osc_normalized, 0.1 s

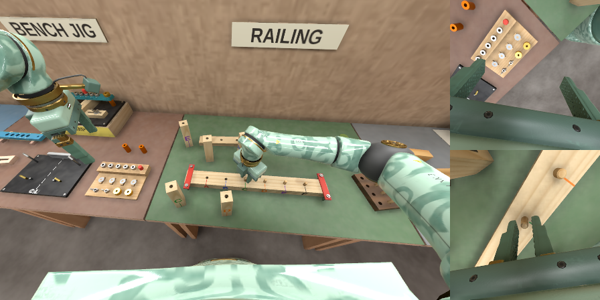R 416 -90 880, 0 0 -100, -78 -63 0, 21. L 406 352 1105, -1 0 -100, -92 -40 1, 110. Base. Head -1 52. Camera 126 -2 1417, 62 -1 -78, -2 -100 0

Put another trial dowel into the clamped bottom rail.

[0.003, -0.043, 0.104, 0.000, 0.000, 0.000, 0.63, 0.000, 0.000, 0.000, 0.000, 0.000, 0.000, -1.00, 0.000, 0.000, 0.000, 0.000, 0.000]
